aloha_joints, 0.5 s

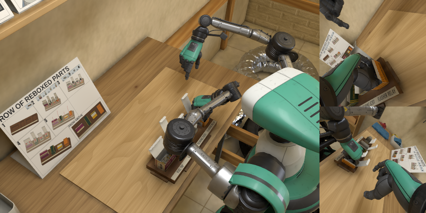R joints 123 57 -99 82 134 -85 -63, 521 -239 1052, -1 0 -100, 0 100 0, 48, tips 15 4 124, 15 90 125, 6 44 74, -10 40 66, -21 39 60. L joints 108 -6 -95 98 59 -102 97, 417 -140 921, 5 20 -98, -100 1 -5, 21, tips 15 -22 124, 16 -73 125, 7 -43 65, -9 -41 58, -22 -41 52. Torso joints 197. Base. Camera 30 756 2009, 38 -57 -73, -83 -56 0
[1.877, -0.105, -1.653, 1.704, 1.034, -1.782, 1.690, 0.22, 0.015, -0.022, 0.124, 0.016, -0.073, 0.125, 0.007, -0.043, 0.065, -0.009, -0.041, 0.058, -0.022, -0.041, 0.052, 2.144, 0.997, -1.726, 1.423, 2.340, -1.489, -1.101, 0.50, 0.015, 0.004, 0.124, 0.015, 0.090, 0.125, 0.006, 0.044, 0.074, -0.010, 0.040, 0.066, -0.021, 0.039, 0.060, 0.197, 0.000, 0.000, 0.000]

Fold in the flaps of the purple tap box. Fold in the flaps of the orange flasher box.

[1.922, -0.099, -1.577, 1.695, 1.076, -1.831, 1.642, 0.24, 0.015, -0.020, 0.125, 0.015, -0.073, 0.125, 0.007, -0.043, 0.073, -0.009, -0.039, 0.063, -0.020, -0.038, 0.057, 2.144, 0.997, -1.726, 1.423, 2.340, -1.489, -1.101, 0.50, 0.015, 0.005, 0.124, 0.015, 0.090, 0.125, 0.006, 0.044, 0.074, -0.010, 0.040, 0.066, -0.021, 0.039, 0.060, 0.197, 0.000, 0.000, 0.000]
